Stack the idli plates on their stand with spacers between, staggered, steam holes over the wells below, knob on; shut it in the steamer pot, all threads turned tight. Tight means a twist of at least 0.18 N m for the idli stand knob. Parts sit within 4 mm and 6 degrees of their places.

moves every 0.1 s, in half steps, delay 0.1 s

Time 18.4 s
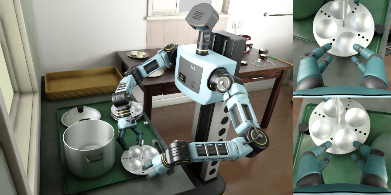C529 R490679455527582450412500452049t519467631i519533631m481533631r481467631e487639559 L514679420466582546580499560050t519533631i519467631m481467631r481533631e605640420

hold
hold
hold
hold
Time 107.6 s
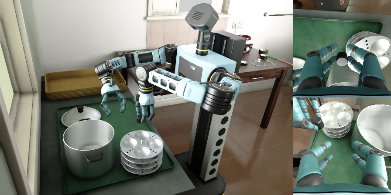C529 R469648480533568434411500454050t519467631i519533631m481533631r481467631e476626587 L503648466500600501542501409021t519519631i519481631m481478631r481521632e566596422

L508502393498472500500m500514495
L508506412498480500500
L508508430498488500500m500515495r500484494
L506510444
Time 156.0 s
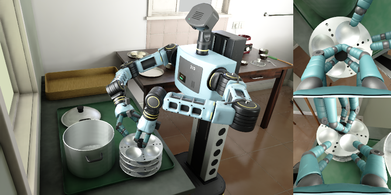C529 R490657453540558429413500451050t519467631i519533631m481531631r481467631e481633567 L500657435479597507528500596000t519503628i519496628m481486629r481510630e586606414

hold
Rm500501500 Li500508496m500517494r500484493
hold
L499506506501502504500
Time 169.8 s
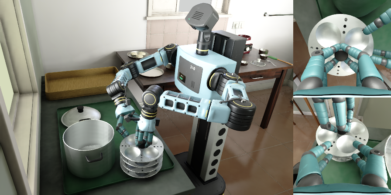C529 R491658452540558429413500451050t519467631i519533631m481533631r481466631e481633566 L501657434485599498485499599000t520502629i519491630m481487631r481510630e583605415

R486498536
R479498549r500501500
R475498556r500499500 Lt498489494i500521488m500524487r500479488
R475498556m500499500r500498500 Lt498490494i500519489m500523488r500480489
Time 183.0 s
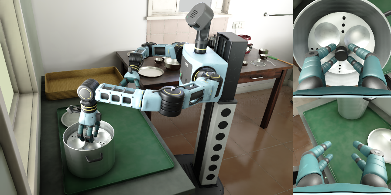C529 R481652528487567427402500518050t519467631i519533631m481533631r481467631e508625641 L446656440493600500521501598035t519526631i519475631m481477630r481524631e526606434

Li500491500m500489500
Lm500499500
hold
L502490500
L502482500
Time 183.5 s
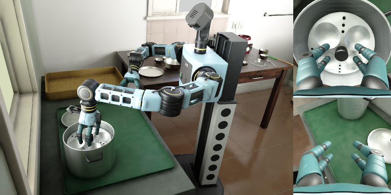C529 R481652528487567427402500518050t519467631i519533631m481533631r481467631e508625641 L446656440493600500521501598058t519537631i519463631m481461631r481537631e526606434

L504468501
L503458503
L503444503
L501436504
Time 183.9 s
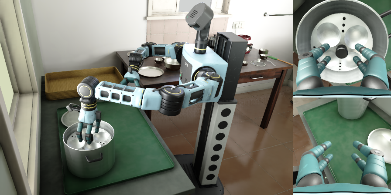C529 R481652528487567427402500518050t519467631i519533631m481533631r481467631e508625641 L446653440493600500521501598059t519537631i519463631m481461631r481538631e526605434

L496448518
L488468534
L478488563
L467496585
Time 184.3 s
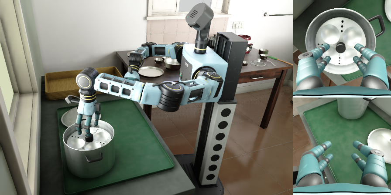C529 R481652528487567427402500518050t519467631i519533631m481533631r481467631e508625641 L445644442493600501521501598059t519537631i519463631m481461631r481538631e525602436

L460498606501500504500
L455498619502498511500
L453498625503494523500
L452500629505492534500e484498525
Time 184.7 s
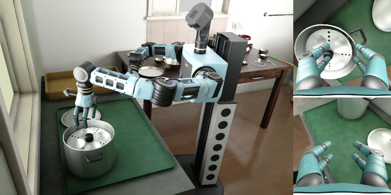C529 R481652528487567427402500518050t519467631i519533631m481533631r481467631e508625641 L439644456491600501520501598059t519537631i519463631m481461631r481538631e519601444

L454500629508488547500
L454500629510486556500
L456504630512486558500
L456510630512486558500
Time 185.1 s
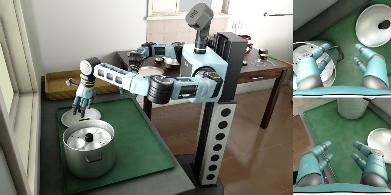C529 R481652528487567427402500518050t519467631i519533631m481533631r481467631e508625641 L431644476471596502514503599059t519537631i519463631m481461631r481538631e517601446

L456520630509488551500
L455528627509490543500
L455540625506494530500
L455550619503498521500
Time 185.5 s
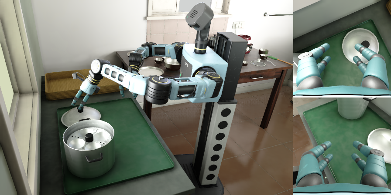C529 R481652528487567427402500518050t519467631i519533631m481533631r481467631e508625641 L423647496446584502506501600059t519537631i519463631m481461631r481538631e515603450

L459556608
L464554596
L472544578501500504500
L479536559
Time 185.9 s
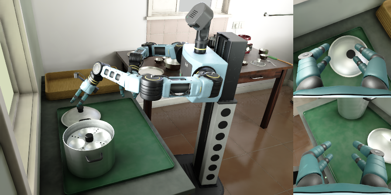C529 R481652528487567427402500518050t519467631i519533631m481533631r481467631e508625641 L416654512439580503505500600059t519538631i519463631m481461631r481538631e509608464

L488522534
hold
L499502504
hold
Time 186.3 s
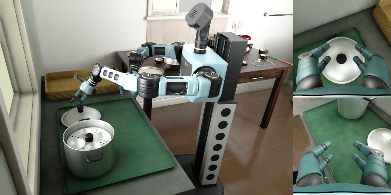C529 R481652528487567427402500518050t519467631i519533631m481533631r481467631e508625641 L413659521439579503505500600059t519538631i519463631m481461631r481538631e507610472

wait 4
L503498497
L501500494
hold
hold
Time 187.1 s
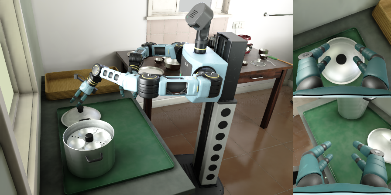C529 R481652528487567427402500518050t519467631i519533631m481533631r481467631e508625641 L412659521438579503505500600059t519538631i519463631m481461631r481538631e507611472

hold
L503516497t500498500i500502500m500503500r500498500
L503534497t500488500i500512500m500512500r500488500
L503546497m500512500
L504548499t500488500i500512500m500512500r500488500
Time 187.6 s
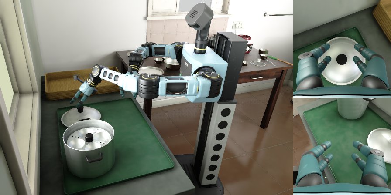C529 R481652528487567427402500518050t519467631i519533631m481533631r481467631e508625641 L412661521438579503505500600053t519534631i519465631m481465631r481535631e507612472

L504544499t500488500i500512500m500512500r500488500
L504538499t500498500i500502500m500503500r500498500
L504528499t500495499i500508498m500508498r500492498
Lt500492497i500515495m500516495r500483494
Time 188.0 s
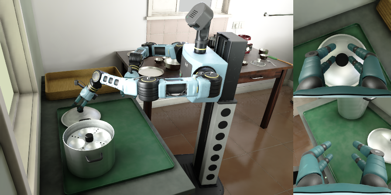C529 R481652528487567427402500518050t519467631i519533631m481533631r481467631e508625641 L412668521438579503505500600025t519520631i519478631m481476631r481524632e507615473

Lt500484494i500524490m500525490r500474490
hold
Lt500493497i500511495
Lt500501501i500500501m500517494r500483494
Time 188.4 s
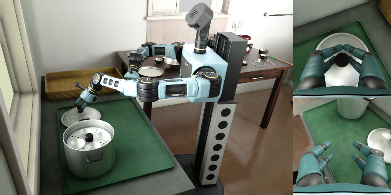C529 R481652528487567427402500518050t519467631i519533631m481533631r481467631e508625641 L412671521438579503505500600000t519509627i519496624m481480630r481519630e507616473

Lt500507503i500491504m500507498r500493498
Lt500509504i500487505m500502500r500498500
Lt500506502i500491504m500505499r500495499
Lt500498499i500502499m500512496r500488496
Lt500492497i500511496m500518494r500482494
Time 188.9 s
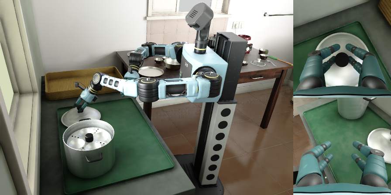C529 R481652528487567427402500518050t519467631i519533631m481533631r481467631e508625641 L413671521438579503505500600013t519516630i519486629m481479631r481520631e507616473

L502498498t500492497i500512495m500519493r500481493
L502490498i500508496m500518493
L503482497t500500499i500501499m500516494r500483494
L504470491t500503501i500495502m500511496r500488496
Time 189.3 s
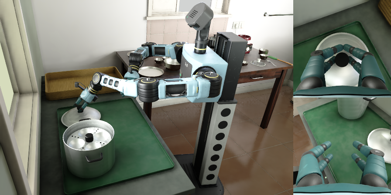C529 R481652528487567427402500518050t519467631i519533631m481533631r481467631e508625641 L412671521438579503505500600000t519509627i519495626m481480630r481519630e507616473

L508456481t500509503i500487504m500502499r500498499
L513436468500498500500t500505502i500493503m500507498r500492498
L520418455t500499500i500502500m500513496r500486496
L523398442500496500500t500492497i500511495m500520493r500480492
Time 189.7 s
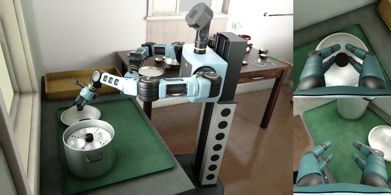C529 R481652528487567427402500518050t519467631i519533631m481533631r481467631e508625641 L413665519438579503505500600012t519516629i519487628m481479630r481520631e508613470

L527382434t500491496i500512494m500521491r500479491
L530370429500496500500t500495498i500507497m500519493r500481492
L531366425500496498500t500499500i500501500m500517494r500483493
L535372418500496498500t500506503i500492504m500508498r500492498
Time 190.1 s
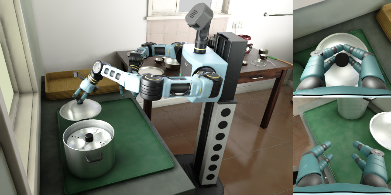C529 R481652528487567427402500518050t519467631i519533631m481533631r481467631e508625641 L416649509438578502503500600000t519509627i519496625m481480630r481519630e510605460

L538382406500494498500t500509503i500487504m500502499r500498499
L543404391500494500500t500507502i500490503m500505498r500495498
L549428376500494500500t500500499i500500499m500511497r500489497
L553456364500494500500t500493497i500510496m500517494r500482493
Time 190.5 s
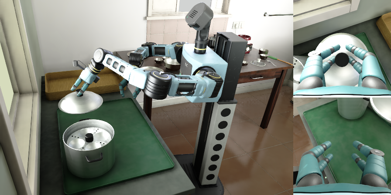C529 R481652528487567427402500518050t519467631i519533631m481533631r481467631e508625641 L422631496438579501500500600014t519516630i519486629m481479630r481520631e516598449

L557478357500492500500t500490496i500515494m500522492r500478491e572498410
L557492355500492500500t500492497i500512495m500522491r500478491
L557502355498492498500t500496499i500506498m500521492r500479491
L557510357498492498500t500501501i500499501m500516494r500484494
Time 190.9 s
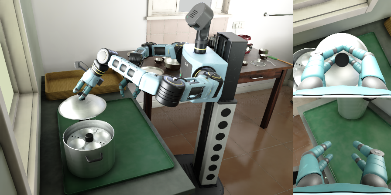C529 R481652528487567427402500518050t519467631i519533631m481533631r481467631e508625641 L430625474438578498497499600000t519509626i519496625m481480630r481519630e527597435

L556516361498492498500t500507503i500490504m500505498r500494498
L551520372t500509503i500487504m500502499r500498499
L546518387500494500500t500506502i500491503m500505499r500495499
L538514412t500498499i500502499m500512496r500488496
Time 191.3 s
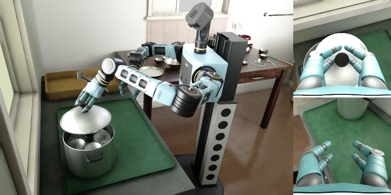C529 R481652528487567427402500518050t519467631i519533631m481533631r481467631e508625641 L438628453438579496493500600009t519514629i519489628m481479630r481520631e540601424

L529510435500496500500t500491497i500512495m500519493r500481493
L519506461t500490496i500515493m500522491r500478491
Li500511495m500521492
Lt500499499i500503499m500519493r500481492
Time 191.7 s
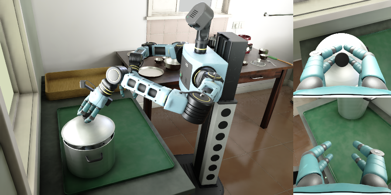C529 R481652528487567427402500518050t519467631i519533631m481533631r481467631e508625641 L443630440438579495491499600000t519509627i519495625m481480630r481519631e548603419

Lt500505502i500493503m500510497r500490497
Lt500509503i500486505m500502499r500498499
Lt500507503i500490504m500505499r500495499
L502498502t500499500i500500501m500511496r500488496
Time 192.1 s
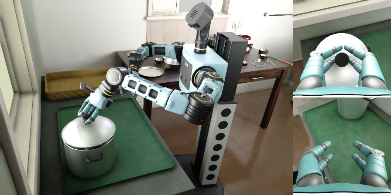C529 R481652528487567427402500518050t519467631i519533631m481533631r481467631e508625641 L443630439439579495491500600006t519513628i519491627m481479630r481520631e548603419

L501502504t500492497i500511495m500519493r500481493
L499508506t500490496i500515494m500522492r500478491
L499510506t500494497i500510495m500520492r500480491
L499512506t500499500i500502499m500518494r500482493
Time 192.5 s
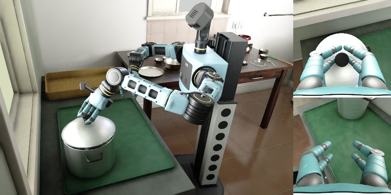C529 R481652528487567427402500518050t519467631i519533631m481533631r481467631e508625641 L443631439439579495491500600000t519509627i519495626m481480630r481519631e548604419

L501512504t500506502i500492503m500508497r500491497
L502512502t500509504i500487505m500502500r500498500
L502512502t500507503i500490504m500505499r500495499
L502510500t500499500i500500501m500511497r500489496
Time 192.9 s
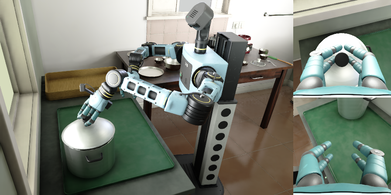C529 R481652528487567427402500518050t519467631i519533631m481533631r481467631e508625641 L442633440439579495491500600007t519514629i519491627m481479631r481520631e548604419

L503508503t500493497i500509496m500517494r500483493
Lr500484494
L502500502t500497498i500506497m500516494r500485494
Li500501500m500515495r500486495
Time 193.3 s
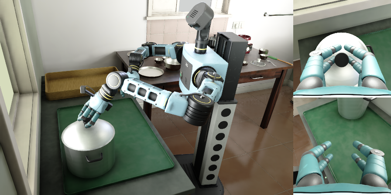C529 R481652528487567427402500518050t519467631i519533631m481533631r481467631e508625641 L443635440438579494491500600001t519511628i519493626m481479631r481519630e548605419

Lt500501501i500499501m500514496r500487496
Lt500502501i500498501
Lm500513496r500488496
Lt500508502i500490503m500505498r500496498
Lt500521504i500476505m500490501r500512501
Lt500529503i500467504m500479501r500522501
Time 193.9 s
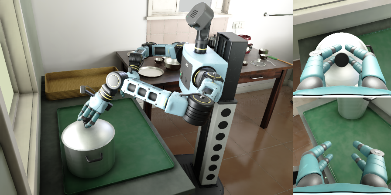C529 R481652528487567427402500518050t519467631i519533631m481533631r481467631e508625641 L443635440439579495491500600005t519513628i519491627m481479631r481519630e548605419

Lt500523501i500472502m500478500r500523500
Lm500485500r500516500
hold
Lr500503500
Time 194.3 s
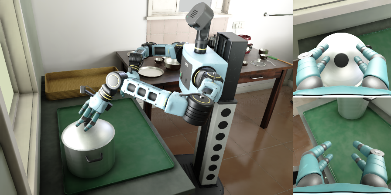C529 R481652528487567427402500518050t519467631i519533631m481533631r481467631e508625641 L442635440439579495491500600066t519542631i519459631m481458631r481542631e548605419

Lt500501500r500501500
hold
L504496501
L508486502
L516474504
L521462505
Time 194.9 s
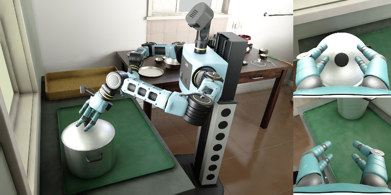C529 R481652528487567427402500518050t519467631i519533631m481533631r481467631e508625641 L443635440439579495491500600069t519543631i519457631m481457631r481543631e548605419

L530458505
L548454505
L566450507
L584446509
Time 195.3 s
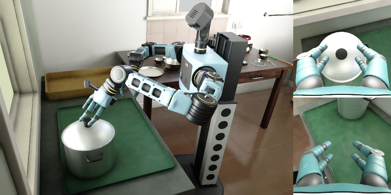C529 R481652528487567427402500518050t519467631i519533631m481533631r481467631e508625641 L448628440438579494491500600069t519543631i519457631m481457631r481543631e551604418

L592444511
L584450511
L568460509
L544474506
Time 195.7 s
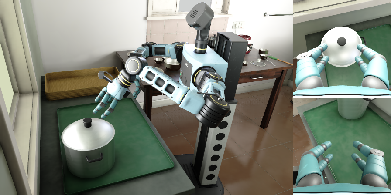C529 R481652528487567427402500518050t519467631i519533631m481533631r481467631e508625641 L461620442438578494491500600069t519543631i519457631m481457631r481543631e559603415

hold
hold
hold
hold
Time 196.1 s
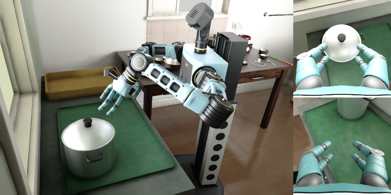C529 R481652528487567427402500518050t519467631i519533631m481533631r481467631e508625641 L465618442439579495491500600069t519543631i519457631m481457631r481543631e562603415

hold
hold
L501498504
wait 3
L503498503
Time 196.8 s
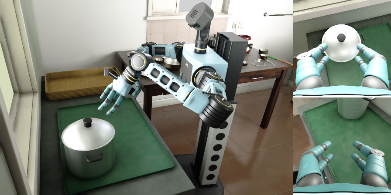C529 R481652528487567427402500518050t519467631i519533631m481533631r481467631e508625641 L465618442439579495491500600069t519543631i519457631m481457631r481543631e562603415

hold
hold
hold
hold
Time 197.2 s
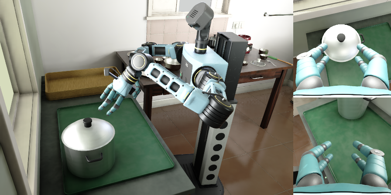C529 R481652528487567427402500518050t519467631i519533631m481533631r481467631e508625641 L465617443439579495491500600069t519543631i519457631m481457631r481543631e562603415

hold
hold
hold
hold
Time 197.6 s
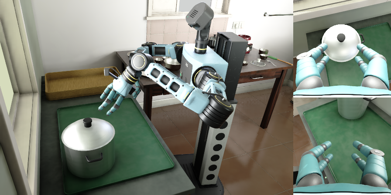C529 R481652528487567427402500518050t519467631i519533631m481533631r481467631e508625641 L465617443439579495491500600069t519543631i519457631m481457631r481543631e562603415

done
